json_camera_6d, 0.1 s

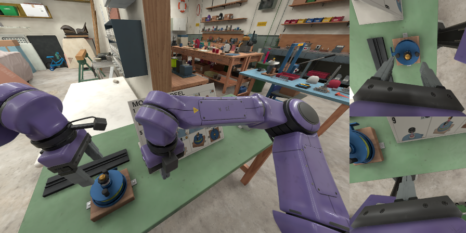R -30 165 345, -1 81 59, 86 -30 42, 0. L -240 149 339, 13 78 61, 20 58 -79, 70. Base. Camera 495, 0 -81 -58
{"right": {"position": [-0.030, 0.165, 0.345], "rotation": [-0.517, -0.511, 0.686, 0.856, -0.296, 0.425], "gripper": 0.000}, "left": {"position": [-0.240, 0.149, 0.339], "rotation": [0.970, -0.229, 0.081, 0.203, 0.576, -0.792], "gripper": 0.070}, "base": [0.000, 0.000, 0.000]}

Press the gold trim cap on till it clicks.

{"right": {"position": [-0.031, 0.165, 0.345], "rotation": [-0.517, -0.511, 0.686, 0.856, -0.297, 0.424], "gripper": 0.005}, "left": {"position": [-0.261, 0.134, 0.322], "rotation": [0.889, -0.448, -0.097, 0.204, 0.577, -0.791], "gripper": 0.080}, "base": [0.000, 0.000, 0.000]}
